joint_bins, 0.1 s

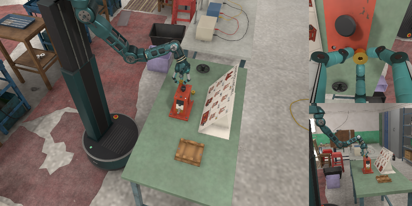R joints -27 31 80 -25 -79 -143, 570 190 209, -1 0 -100, -97 22 1, 29, tips 0 -23 152, 19 11 151, -20 11 152. Torso joints 823. Base. Camera 958 -838 1233, -33 57 -75, 88 48 -2

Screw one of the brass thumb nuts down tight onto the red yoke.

131 127 129 142 132 108 43 128 130 129 127 128 128 128 128 128 128 128 128 128
